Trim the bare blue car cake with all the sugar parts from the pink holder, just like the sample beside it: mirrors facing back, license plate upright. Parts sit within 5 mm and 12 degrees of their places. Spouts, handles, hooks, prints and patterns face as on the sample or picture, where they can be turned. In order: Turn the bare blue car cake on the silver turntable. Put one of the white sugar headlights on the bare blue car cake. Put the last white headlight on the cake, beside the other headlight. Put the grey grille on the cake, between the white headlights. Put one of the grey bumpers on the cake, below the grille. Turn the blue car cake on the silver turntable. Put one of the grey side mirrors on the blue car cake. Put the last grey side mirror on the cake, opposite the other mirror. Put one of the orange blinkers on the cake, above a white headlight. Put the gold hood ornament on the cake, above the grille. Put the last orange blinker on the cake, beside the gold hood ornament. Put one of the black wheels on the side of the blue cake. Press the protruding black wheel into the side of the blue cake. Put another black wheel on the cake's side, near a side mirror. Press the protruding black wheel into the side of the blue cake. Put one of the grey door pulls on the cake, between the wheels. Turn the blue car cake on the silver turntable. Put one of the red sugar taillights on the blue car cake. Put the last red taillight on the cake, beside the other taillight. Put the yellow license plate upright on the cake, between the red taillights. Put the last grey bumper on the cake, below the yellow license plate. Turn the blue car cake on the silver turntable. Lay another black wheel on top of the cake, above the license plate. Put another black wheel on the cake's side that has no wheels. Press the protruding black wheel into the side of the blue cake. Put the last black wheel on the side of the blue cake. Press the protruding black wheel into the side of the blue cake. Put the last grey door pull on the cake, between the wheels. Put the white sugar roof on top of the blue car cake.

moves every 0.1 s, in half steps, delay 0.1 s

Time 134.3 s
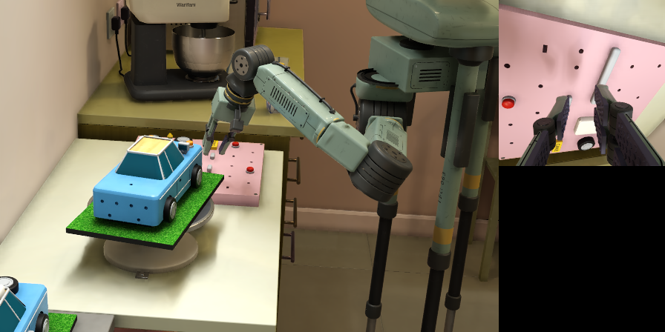C522 R490667697473592528404478482027e567642625

R488524555473516479500
R488526553473514481500
R491532549475514481500e413452553
R495538540477514482500
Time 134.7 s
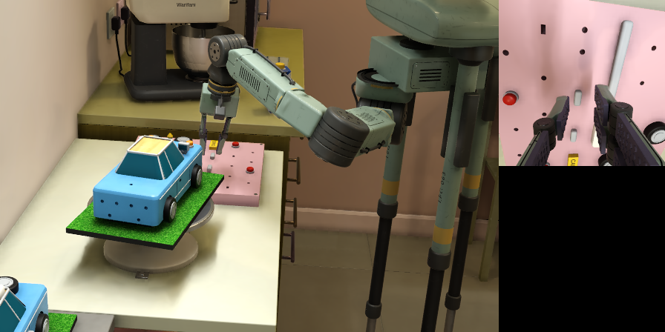C522 R487673709491599511400491497027e546630635

R498544524484512487500
R498546510491506494500
R500540500
R500530500
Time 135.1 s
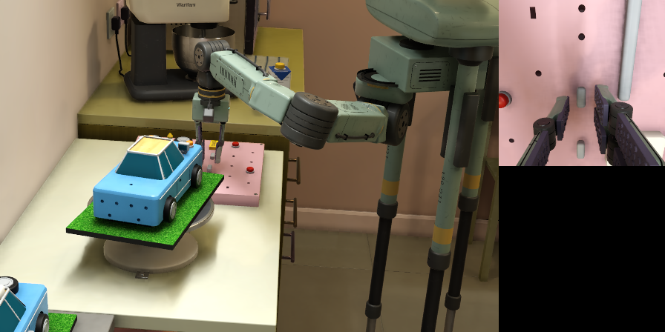C522 R487683714500600500400500504027e538631640

R500516500
hold
hold
hold
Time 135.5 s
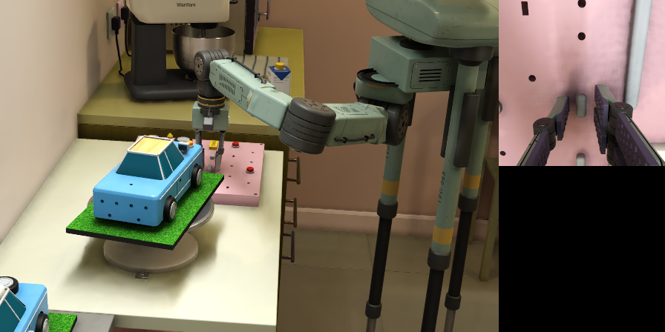C522 R487685714500600500400500504027e538632639

R500500500500500500473
hold
hold
hold
hold
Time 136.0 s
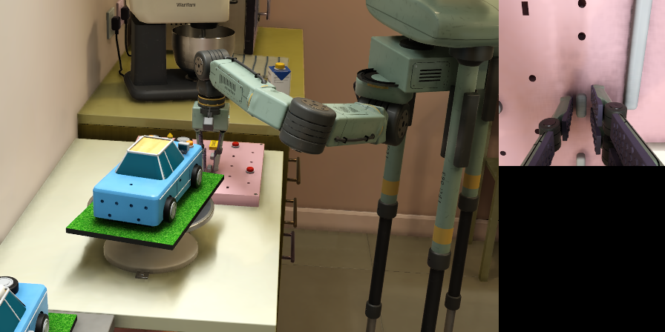C522 R487685714500600500400500504012e538632639

hold
hold
hold
R500490500
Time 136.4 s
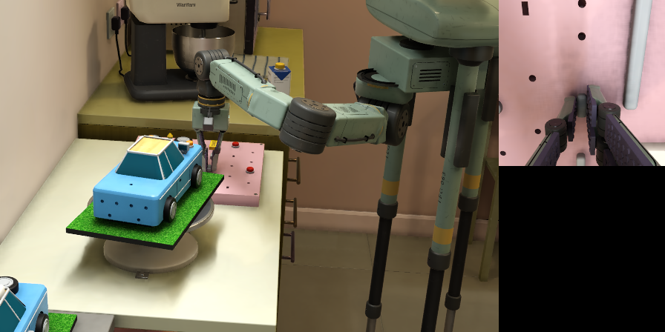C522 R487685714500600500400500504010e538632639

R500476500e504482503
R501460494499502504500e512474500
R501446486502502511500e526478491
R503442464502502521500e554488471
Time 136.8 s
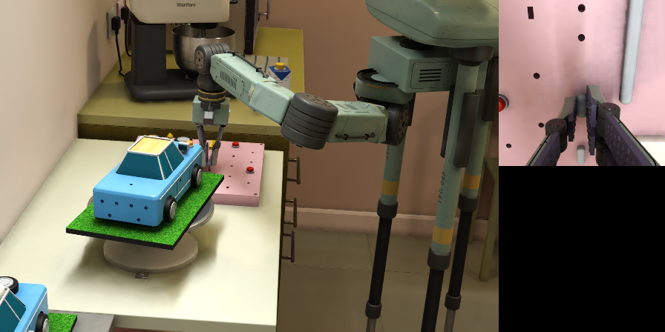C522 R487679713497600500400497505010e541628639

R510444437505502529500e588506451
R513450419506504536500e614524442
R515456409505504538500e626542444
R519464406506504536500e629562453
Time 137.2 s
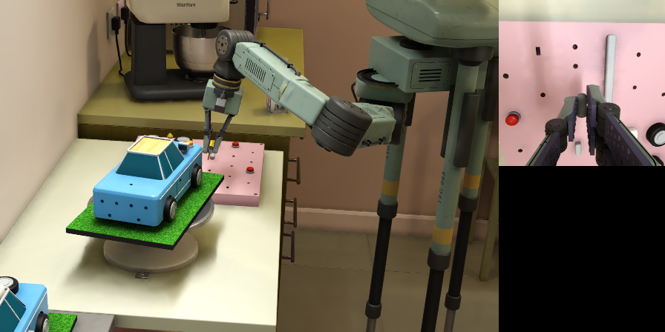C522 R489667698474596504404474507010e564633627

R519468406506504536500e631574463
R519472406505502538500e626588479
R522476402505502538500
R524480405506504536500e610608508
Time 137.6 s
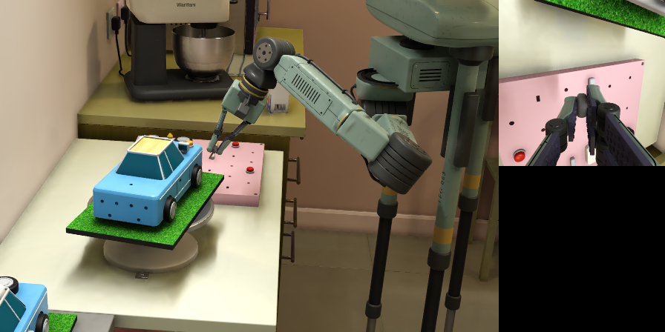C522 R494660677448585509415447507010e592652622

R524480403505504538500e606612522
R524482403505504538500e585614534
R522486402505504538500e565614543
R521488398505502538500e552612548
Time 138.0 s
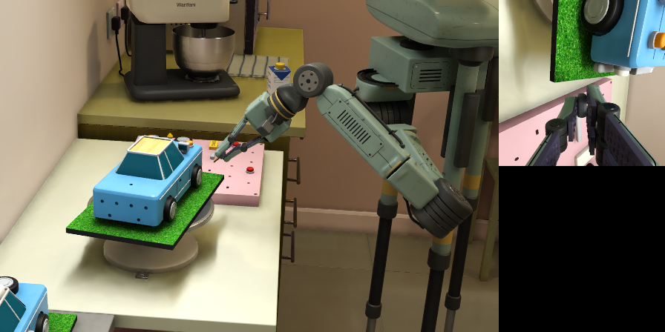C522 R499656656426566515434425507010e612678630

R520490402505502538500e531600551
R518492402503502537500e515590550
R517494399503502537500e502580545
R509498398505504538500e487570538
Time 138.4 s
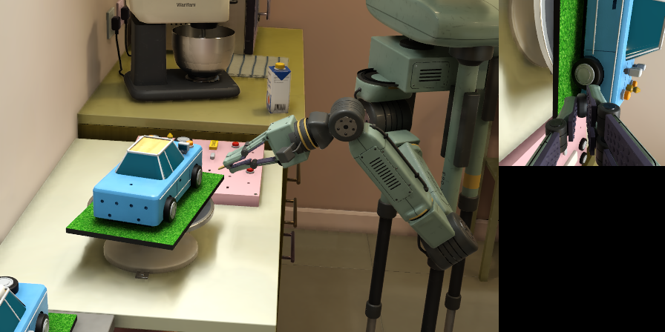C522 R504653634411542518458409505010e615698640

R497502398505504538500e472558529
R470506419505502538500e458546519
R441506446506502536500
R431506475505502529500
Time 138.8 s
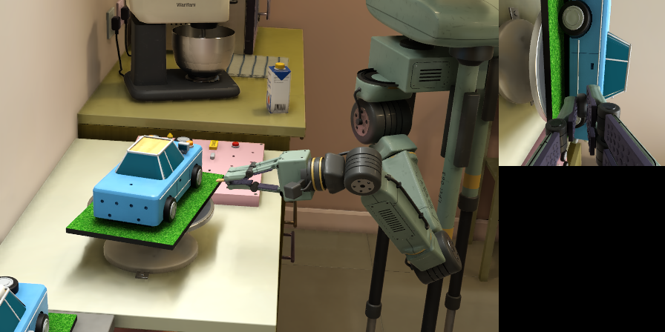C522 R501654614404514522486401502010e607709645

R444502496502500521500
R466500506502500513500
R486498508
R495498503500500502500
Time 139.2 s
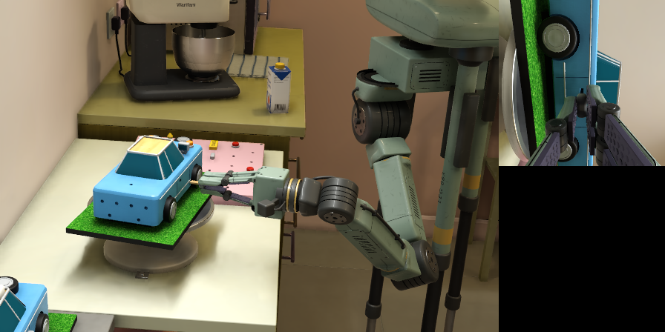C522 R491655612403500523500400500010e600713647

hold
R500500502
R495500503
R485500505
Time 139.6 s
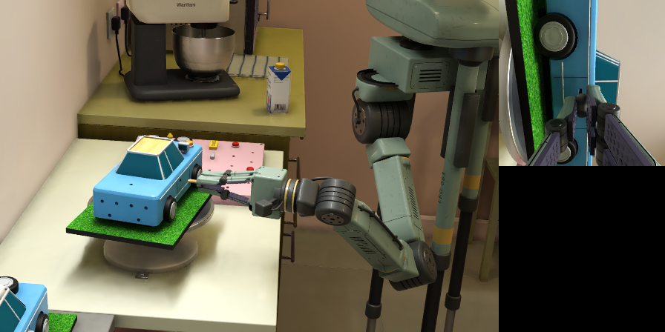C522 R490654613403500523500400500010e600713647

R479500506
R481500505
R485502505
R485504505e498496498
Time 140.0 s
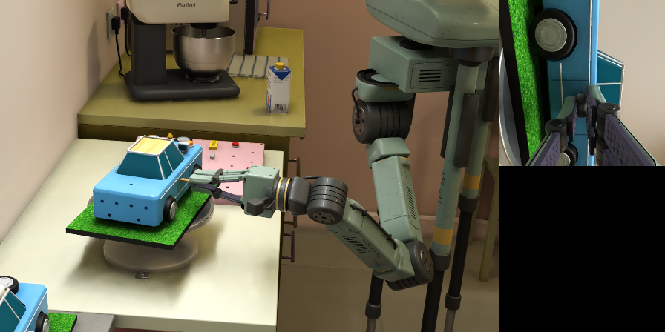C522 R486655614403500523500400500010e598712646

R480506507
R478506508
R476506510
R474506509
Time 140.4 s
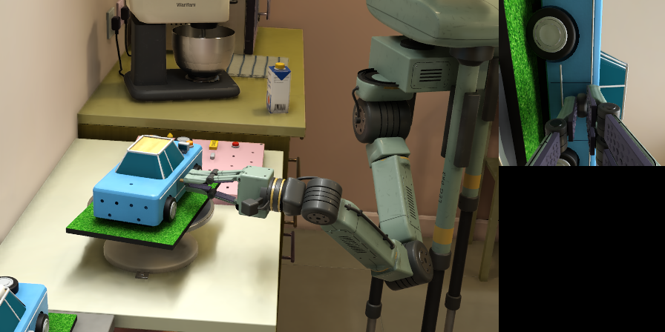C522 R483655615403499523501400500010e597712646

R478506508
hold
R489506506
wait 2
R493500503
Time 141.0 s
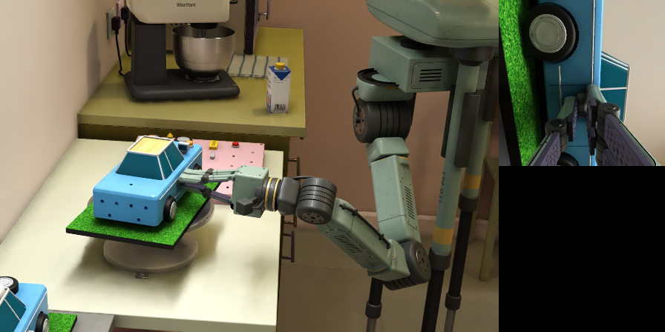C522 R482655615403499523501400500010e596712646

R498496502500502498510
R498496502500502498508
hold
hold
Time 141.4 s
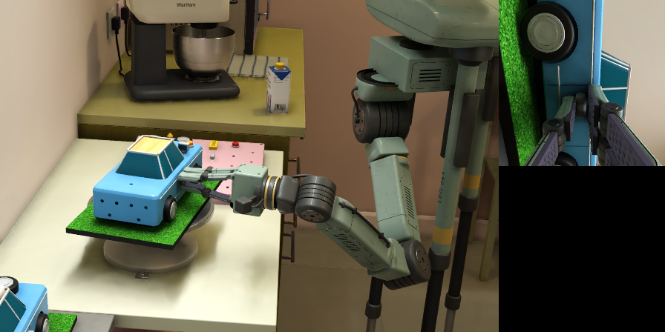C522 R481654615403500524500400500018e596711645

R502500498
R513500496
R525502495500498498482
R537504497506492489500
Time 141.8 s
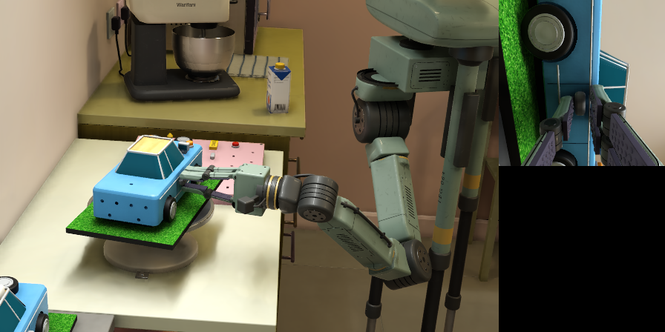C522 R484655615403501523499400500015e597712645

R544506504510486477500e547488499
R546508517511484472500e555482498
R544510528513486472500e549482497
R536512537513486472500
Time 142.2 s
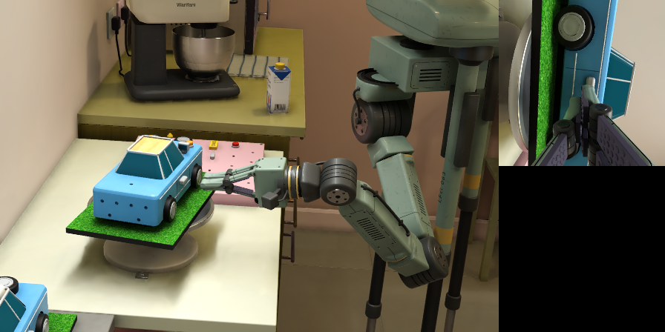C522 R494656618402517513481402490000e608709646

R533514541514484470500
R531512542514484470500
R529512544514484470500
R527512544514484470500
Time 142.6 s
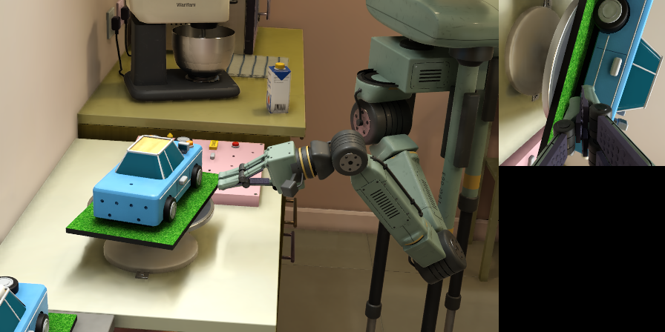C522 R501659629408540503461412474000e615703644

R526512546513486472500e526450478
R524514547513486472500
R522516547514484470500
R520518548514484470500
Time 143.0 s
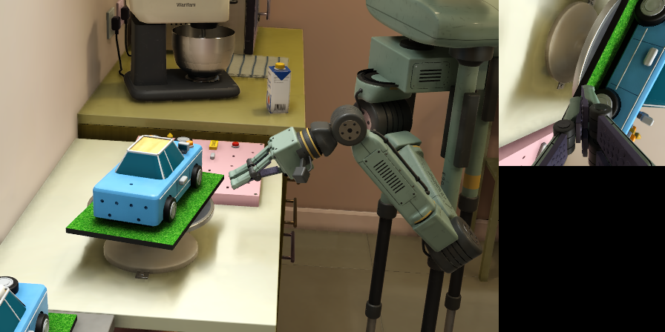C522 R506662638418557498448423462000e620692639

R514522547513484472500
R502526543513486472500
R493526537513486474500
R489520524510490481500
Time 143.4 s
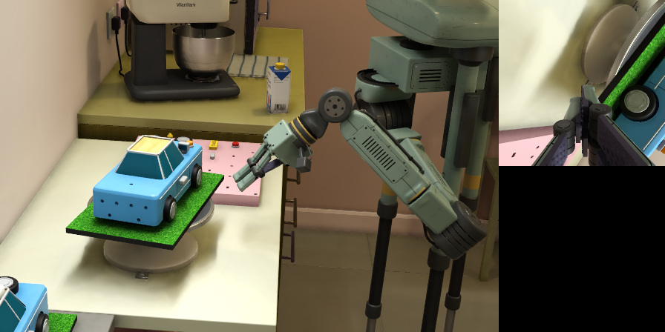C522 R507668647431573495439439448000e616681632

R490512512506494489500
R493506503503496494500
hold
hold
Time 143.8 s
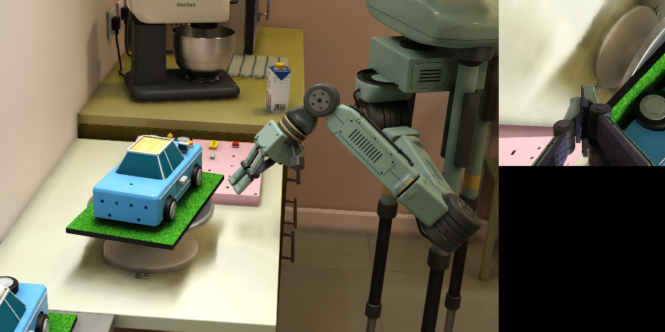C522 R505669649436576495438444445000e613678630

hold
R491500502
R483500505e487486494
R479500512500500498500
R478500520501498496500
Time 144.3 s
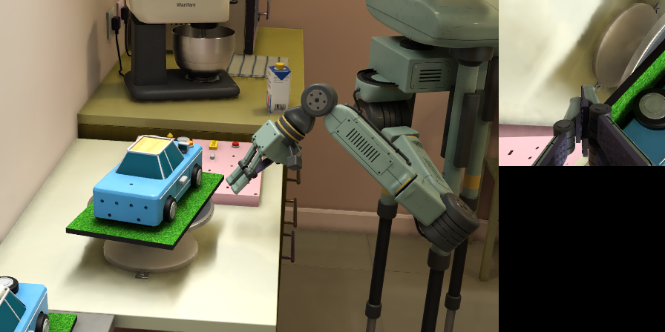C522 R503669650436577495438445445000e611676629

R470498531501496494500
R460498539501494494500
R447500547501490492500
R434500551502490490500
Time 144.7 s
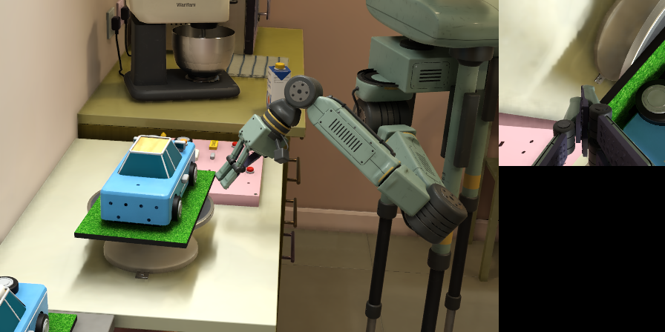C522 R496669657439579493438448442000e597667624

R422500551504488489500e386434489
R417500544504488489500
R413498533502488488500
R409498522502488488500
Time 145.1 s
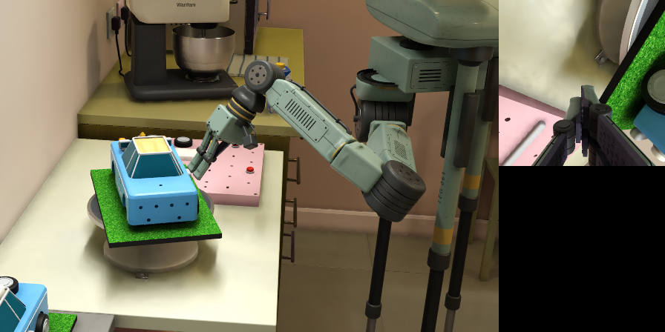C522 R478669667448585490439455435000e572654624

R407498509504488489500
R407500499504488489500e413464529
R408500491502488490500
R411498484502486490500
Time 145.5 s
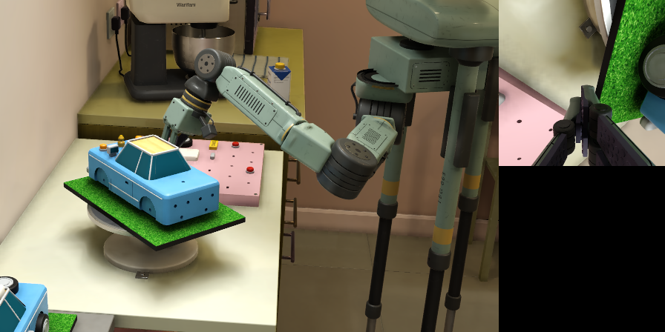C522 R457669668458590488441463428000e551646630

R422498480502488490500
R437498478501490492500
R453500479501492494500
R467500482501494496500
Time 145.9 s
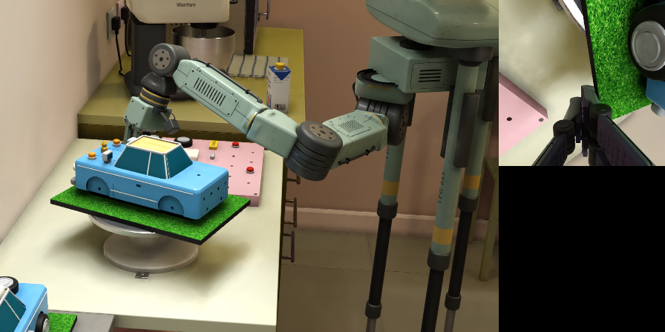C522 R440669664467593486445469422000e538643637

R478500488500496498500
R487496495500498498500
R505484515500504498500e495482505
R528474536501510496533e509478498
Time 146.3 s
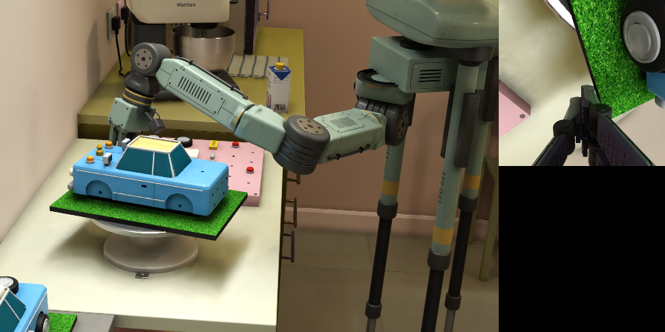C522 R437668662469594486446471421000e535641639

R558480549499520494500
R582492554498530489500e534486480
R589506557498534487500e543478477
R593512560501534486500e544470480
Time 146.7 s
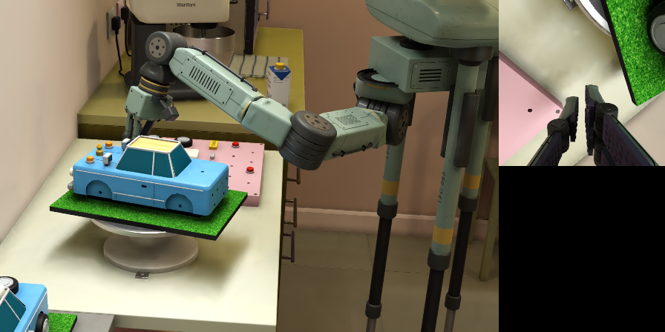C522 R453665675473596491429474434020e542637636

R595518560501534484500e542472483
R593518560501534486500e531488487
R593518560501536486500e520504489
R589514559501534486500e522488492
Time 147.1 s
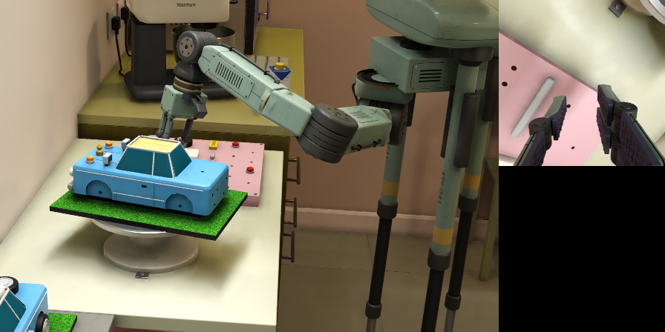C522 R471668687479598496414480452033e549634632

R591514559501534486500e523474496
R593514560499534484500e514478499
R591512559499534484500e500496500
R591512559501534486500e494506501
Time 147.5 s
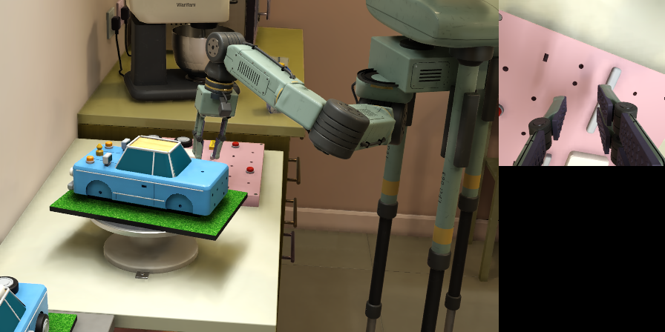C522 R491671700489599499404489476033e552630632

R593516560501534486500e487508504
R585524556501534486500e480510507
R558540539500526488500e481516505
R529552518501514492500
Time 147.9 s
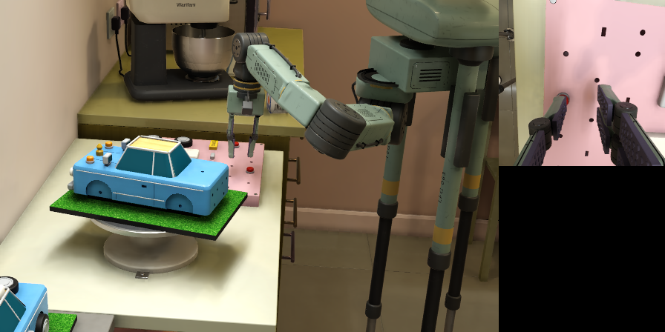C522 R510677713498600500400498502033e549632633

R511546506501506496500
R504532503
R500516502
hold
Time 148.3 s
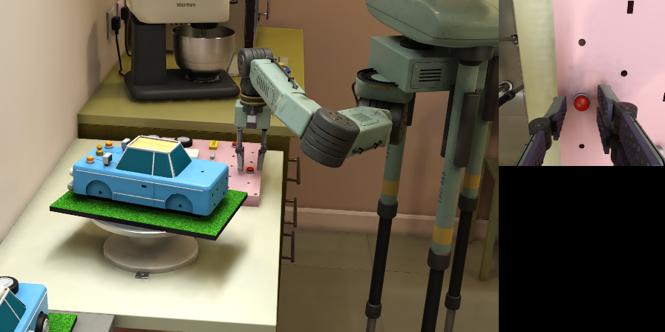C522 R511684714500600500400500505033e548636632

hold
hold
R500500500500500500467
hold
hold
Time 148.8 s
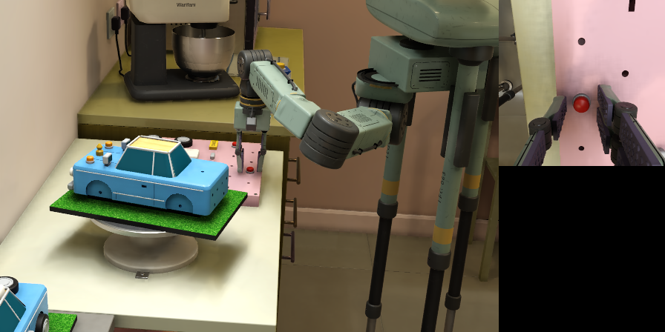C522 R511684714500600500400500505027e548636632

hold
hold
hold
hold
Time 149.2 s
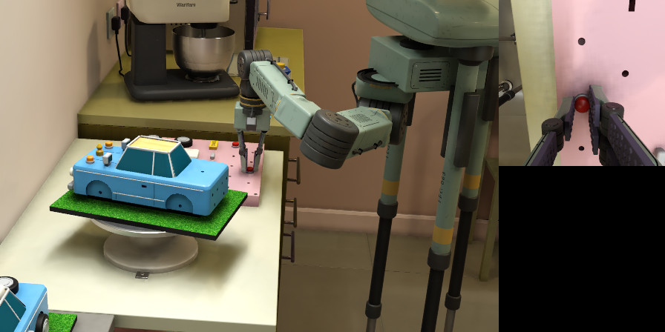C522 R511684714500600500400500505014e548636632

hold
R500492500
R500476500
R499458494501500504500
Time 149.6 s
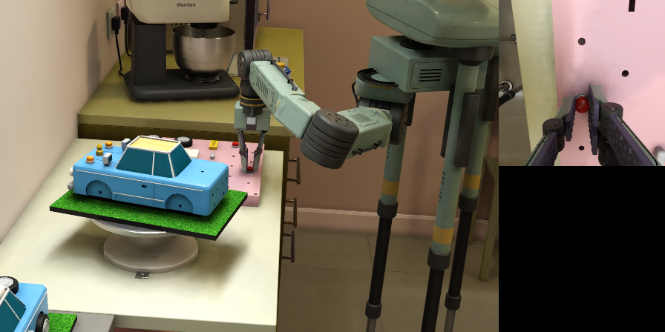C522 R511683714500600500400500505014e548635633

R495446485502502511500e528482491
R493438462504502521500e561490477
R490438433505504529500e611490461
R490446411506504536500e636520456
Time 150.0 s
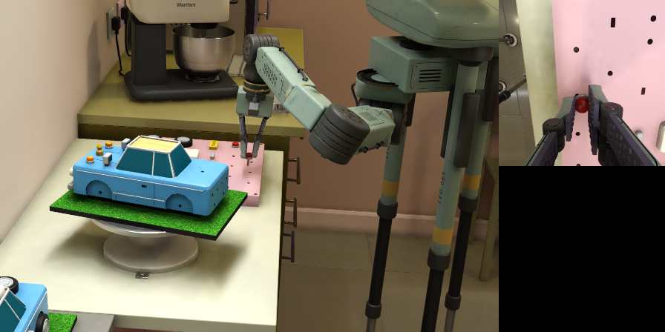C522 R510669705485599503401485506014e563632628

R492456401507504538500e633564463
R495466395505504538500e625592474
R499474394505504538500e618604489
R503482393506504536500e611616504
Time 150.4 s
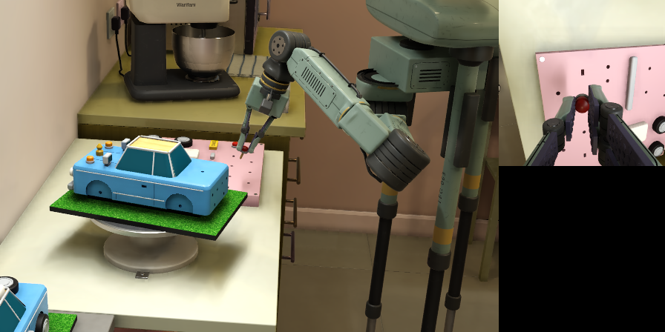C522 R509661683457590509410457508014e591651622

R506486389505504538500e602624521
R508490392505504538500e585626534
R509492394505504538500e565622545
R510494392505504538500e550614550
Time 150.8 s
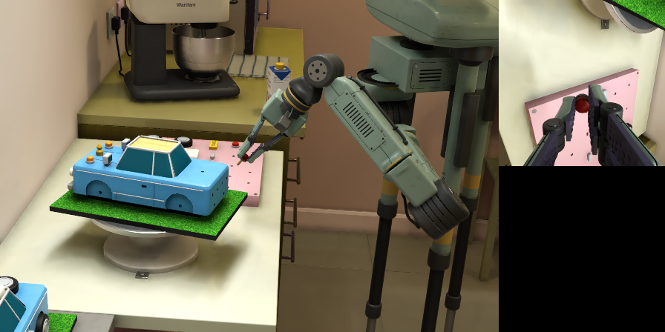C522 R511658659434574515426433508014e610679629

R512496388505504538500e535606553
R514498391505504538500e519594552
R515500395506504536500e505578548
R516500393506504536500e486570542
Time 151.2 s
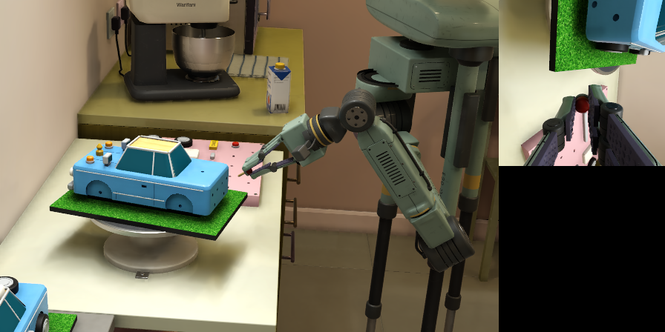C522 R514657634417551520449414507014e615700641

R516500393505504538500
R512502392505504538500
R508500392507504538500
R491496403506502536500
